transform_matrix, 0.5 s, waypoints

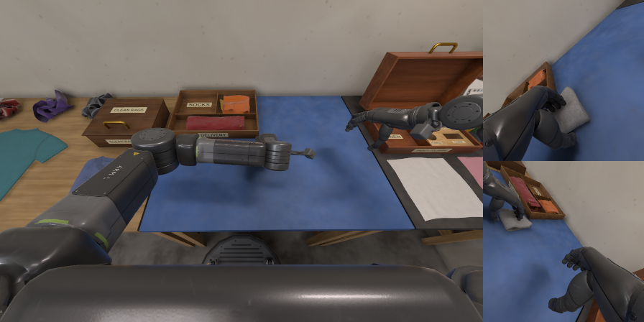R 443 -399 148, 7 4 -100, 86 50 8, 76, tips 15 1 124, 21 92 125, 4 92 125, -13 92 122, -27 94 108. L 460 -106 36, 16 2 -99, -99 0 -16, 60, tips 15 -10 125, 21 -84 126, 4 -84 125, -13 -85 122, -27 -83 111. Base. Head 0 54. Camera 82 -3 554, 55 0 -84, 0 -100 0
right matrix: -0.498 0.864 0.072 0.443 0.867 0.496 0.043 -0.399 0.001 0.084 -0.997 0.148; gripper: 0.076; thumb: 0.015 0.001 0.124; index: 0.021 0.092 0.125; middle: 0.004 0.092 0.125; ring: -0.013 0.092 0.122; little: -0.027 0.094 0.108
left matrix: 0.003 -0.987 0.161 0.460 -1.000 0.000 0.019 -0.106 -0.018 -0.161 -0.987 0.036; gripper: 0.060; thumb: 0.015 -0.010 0.125; index: 0.021 -0.084 0.126; middle: 0.004 -0.084 0.125; ring: -0.013 -0.085 0.122; little: -0.027 -0.083 0.111
base: 0.000 0.000 0.000
head: 0.000 0.951

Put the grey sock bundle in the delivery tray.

right matrix: -0.498 0.864 0.071 0.443 0.867 0.496 0.043 -0.399 0.002 0.083 -0.997 0.148; ring: -0.012 0.093 0.122
left matrix: 0.003 -0.987 0.161 0.459 -1.000 0.000 0.018 -0.106 -0.018 -0.161 -0.987 0.023; thumb: 0.014 -0.009 0.125; index: 0.021 -0.085 0.126; little: -0.028 -0.087 0.109
